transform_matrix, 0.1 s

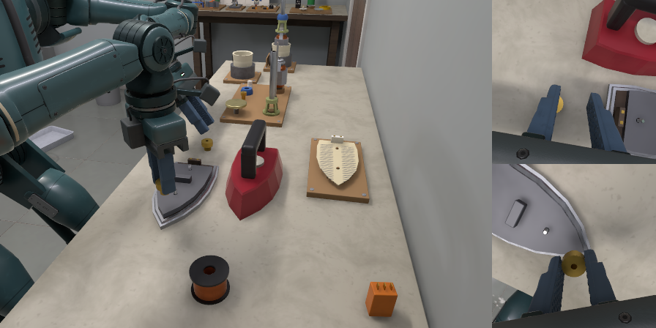R 443 -119 76, 0 1 -100, 72 -69 0, 24. L 444 106 73, 56 0 -83, 0 -100 0, 30. Base. Camera 663 -575 401, -16 84 -51, 98 19 0
right matrix: 0.694 0.720 0.003 0.443 0.720 -0.694 0.010 -0.119 0.009 -0.004 -1.000 0.076; gripper: 0.024
left matrix: 0.829 0.003 0.559 0.444 0.003 -1.000 0.000 0.106 0.559 0.002 -0.829 0.073; gripper: 0.030
base: 0.000 0.000 0.000

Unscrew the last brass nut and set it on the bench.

right matrix: 0.798 0.603 -0.001 0.444 0.603 -0.798 0.003 -0.155 0.001 -0.003 -1.000 0.067; gripper: 0.000
left matrix: 0.822 0.003 0.570 0.440 0.003 -1.000 0.000 0.059 0.570 0.002 -0.822 0.075
